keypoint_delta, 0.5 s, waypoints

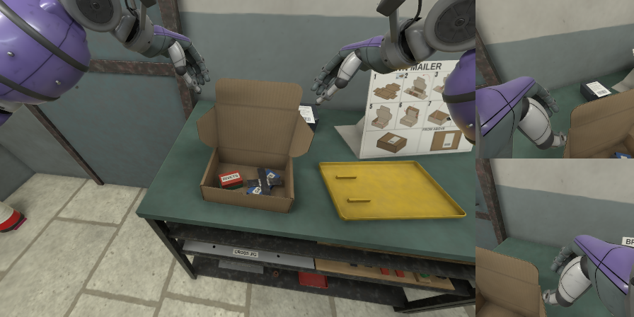R 179 191 385, -45 88 12, 18 -4 98, 36, tips 15 21 124, 21 72 125, 4 73 126, -12 73 121. L -88 190 433, 47 88 -4, -18 4 -98, 36, tips 15 -21 124, 21 -72 125, 4 -72 126, -12 -73 122. Base. Head 10 46. Camera 466, 0 72 70, 100 0 0

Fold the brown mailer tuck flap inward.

R469505522498496491495504479t500504500i500497500m500495500r500497500 L538505506499497493496504483t500497500i500503500m500504499r500504500
